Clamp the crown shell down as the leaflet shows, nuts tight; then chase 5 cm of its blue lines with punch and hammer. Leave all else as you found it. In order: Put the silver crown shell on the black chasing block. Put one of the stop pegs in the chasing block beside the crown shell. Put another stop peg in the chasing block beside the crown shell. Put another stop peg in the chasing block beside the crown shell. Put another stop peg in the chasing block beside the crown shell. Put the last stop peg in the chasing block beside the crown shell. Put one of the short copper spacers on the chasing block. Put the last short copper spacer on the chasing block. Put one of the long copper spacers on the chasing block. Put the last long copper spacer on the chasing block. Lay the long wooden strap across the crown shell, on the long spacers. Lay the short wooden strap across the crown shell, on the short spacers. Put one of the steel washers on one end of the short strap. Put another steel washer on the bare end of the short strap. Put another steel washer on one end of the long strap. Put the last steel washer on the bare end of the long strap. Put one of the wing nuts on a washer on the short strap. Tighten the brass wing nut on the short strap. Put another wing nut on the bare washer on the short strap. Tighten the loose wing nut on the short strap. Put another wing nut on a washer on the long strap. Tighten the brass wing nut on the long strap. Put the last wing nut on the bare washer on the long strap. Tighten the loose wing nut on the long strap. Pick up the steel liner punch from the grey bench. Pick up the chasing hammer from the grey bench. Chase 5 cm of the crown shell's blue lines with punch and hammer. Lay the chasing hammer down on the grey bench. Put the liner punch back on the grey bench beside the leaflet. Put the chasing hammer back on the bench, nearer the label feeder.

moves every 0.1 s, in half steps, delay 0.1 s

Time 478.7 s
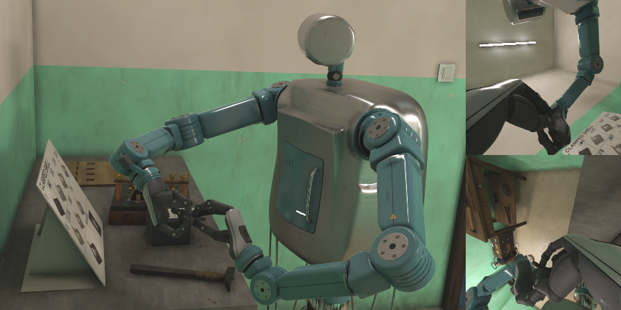C515 R488616554590500456493598484000t517536606i522554608m505540564e475590648 L491618559411505545492596473006t515463625i521444627m504441626e585608497

Lt501490496i499507496m500506497
Lt501488496i499508497
Lm500505498
Li500508497
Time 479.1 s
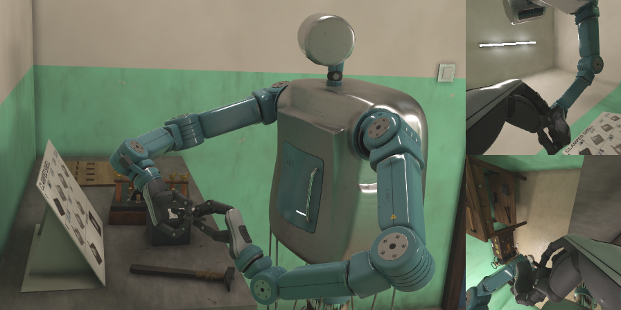C515 R488616554590500456493598484000t517536606i522554608m505540564e475590648 L491618559411505545492596473004t515462624i521444626m504443625e585608497

hold
hold
Rt501505498i500495497
Rt501500500i500499500
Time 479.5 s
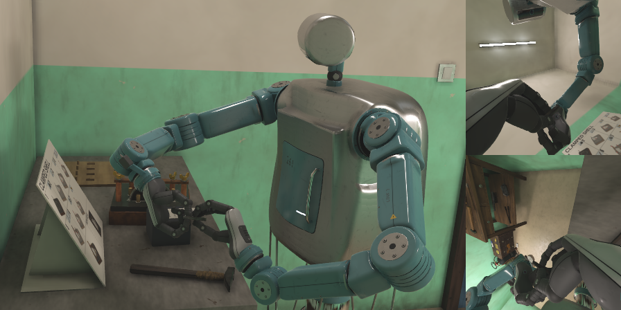C515 R488616554590500456493598484000t517536606i522554608m505540564e475590648 L491618559411505545492596473003t515462624i522445625m504443625e585608497

Rt500499500i500501500
Rt500498500i500502500
Rt500498500i500502500
Rt500497500i500503500
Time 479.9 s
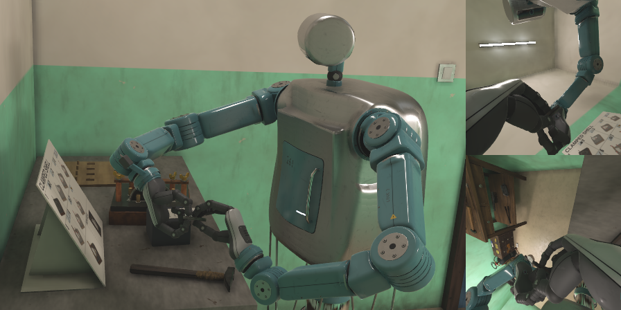C515 R488616554590500456493598484000t518535606i522556609m505540564e475590648 L491618559411505545492596473004t515463624i522445625m504443625e585608497

Rt500492501i499510499m500501504
Rt500493500i498511499m501502507
Rt500496500i497507499m501502507
Ri497502500m500501505
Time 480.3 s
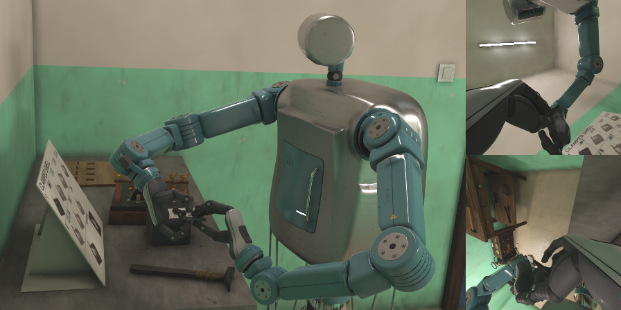C515 R488616554590500456493598484012t517528607i520566608m506542569e475590648 L491618559411505545492596473003t515463624i522445625m504443625e585608497

Rm500501504
hold
Ri499499500
Rm500501501
hold
